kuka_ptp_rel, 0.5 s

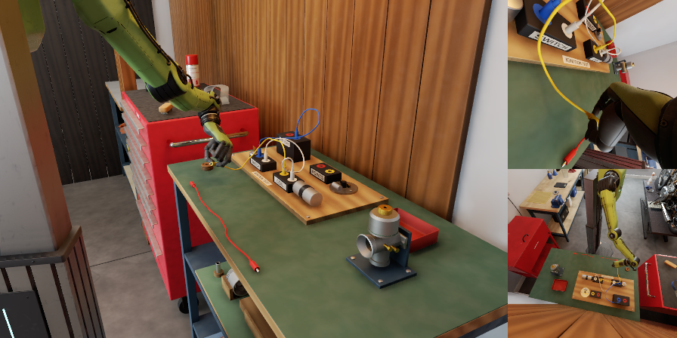R joints 28 24 41 -112 100, 348 -410 61, -38 40 -83, -67 -74 -5, 1, tips 18 36 105, 18 59 107, 7 45 63, -10 43 56. Torso joints 921. Base. Camera -805 -426 518, 92 -9 -38, -11 -99 -3

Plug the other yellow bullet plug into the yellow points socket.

PTP_REL {A1 -5.43, A2 4.38, A3 11.23, A4 3.05, A5 -15.93}
GRIP(0.0)
